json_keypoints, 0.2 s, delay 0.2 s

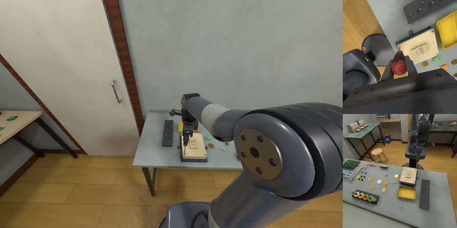R 411 80 1023, 1 0 -100, 99 -15 1, 31. Base. Camera 25 155 1505, 77 1 -64, 2 -100 0
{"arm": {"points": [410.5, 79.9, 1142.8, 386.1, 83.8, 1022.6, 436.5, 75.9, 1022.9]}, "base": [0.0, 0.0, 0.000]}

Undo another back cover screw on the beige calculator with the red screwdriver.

{"arm": {"points": [410.1, 80.8, 1138.6, 396.0, 65.9, 1018.6, 425.6, 95.3, 1018.7]}}
